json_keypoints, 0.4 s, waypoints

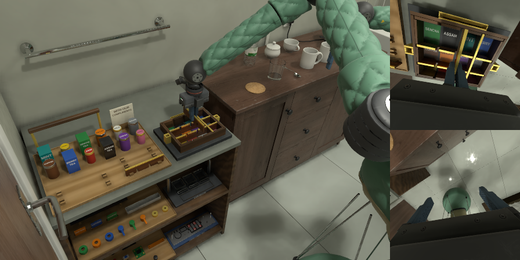R 632 -116 1018, 0 0 -100, 0 -100 0, 110. L 646 514 841, 0 1 -100, 29 -96 -1, 4. Base. Camera -303 789 1609, 73 -22 -65, -26 -96 3
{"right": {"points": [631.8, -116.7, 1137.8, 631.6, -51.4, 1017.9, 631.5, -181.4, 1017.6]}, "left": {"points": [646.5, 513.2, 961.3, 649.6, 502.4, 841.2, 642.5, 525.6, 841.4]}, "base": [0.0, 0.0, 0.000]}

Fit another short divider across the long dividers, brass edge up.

{"right": {"points": [631.9, -116.1, 1137.5, 631.7, -51.0, 1017.5, 631.6, -181.0, 1017.5]}, "left": {"points": [646.6, 512.8, 953.0, 649.3, 503.9, 832.9, 643.1, 523.1, 833.0]}}
